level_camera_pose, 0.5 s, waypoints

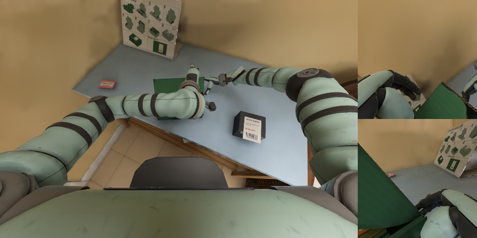R 108 525 415, -64 58 -50, -62 -1 78, 66, tips 13 0 105, 18 79 105, 3 79 105. L 56 370 344, 6 84 54, -9 54 -84, 50, tips 13 -8 104, 17 -69 105, 3 -70 105. Base. Head 0 57. Camera 1340, 0 91 42, 100 0 0
R527631354436558450438499578066t500500500i500500500m500500500 L514592336506584554491554416050t500500500i500500500m500500500 B500500500 E500500

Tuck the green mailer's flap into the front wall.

Rt500499500i500499500 L514605331502597523489523403053t499503500
